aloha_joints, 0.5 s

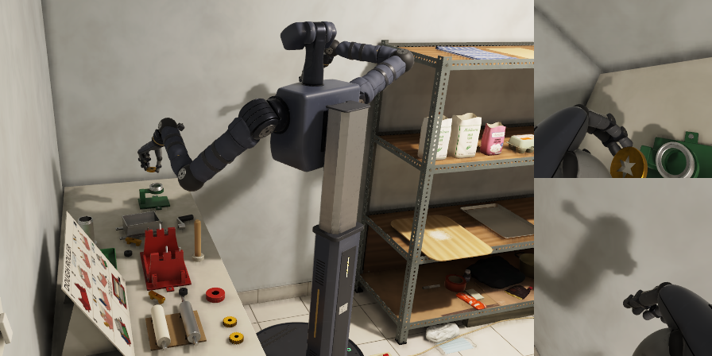R joints 17 112 -7 113 101 -57 22, 458 -438 447, 0 0 -100, 100 0 0, 96, tips 15 -12 123, 21 106 124, 4 106 125, -13 107 122, -28 104 102. L joints 37 24 -22 86 13 -82 35, 650 274 173, -1 -1 -100, -96 -29 1, 39, tips 15 -20 124, 24 -74 125, 7 -74 125, -10 -43 56, -22 -41 51. Torso joints 802. Base. Camera -1157 1358 961, 67 -64 -37, -68 -73 4
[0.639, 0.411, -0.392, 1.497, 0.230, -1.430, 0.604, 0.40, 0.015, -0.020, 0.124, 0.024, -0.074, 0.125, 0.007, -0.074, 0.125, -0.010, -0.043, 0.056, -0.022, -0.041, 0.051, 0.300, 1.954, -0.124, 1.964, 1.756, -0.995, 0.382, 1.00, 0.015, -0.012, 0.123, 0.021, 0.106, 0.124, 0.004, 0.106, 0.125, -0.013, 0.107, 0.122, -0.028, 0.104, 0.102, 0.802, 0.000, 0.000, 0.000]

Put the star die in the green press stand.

[0.646, 0.325, -0.446, 1.306, 0.178, -1.251, 0.599, 0.25, 0.017, -0.040, 0.120, 0.023, -0.063, 0.123, 0.007, -0.065, 0.123, -0.010, -0.043, 0.056, -0.021, -0.041, 0.051, 0.303, 1.953, -0.126, 1.964, 1.756, -0.995, 0.381, 1.00, 0.015, -0.012, 0.123, 0.021, 0.106, 0.124, 0.004, 0.106, 0.125, -0.013, 0.107, 0.122, -0.028, 0.104, 0.102, 0.802, 0.000, 0.000, 0.000]
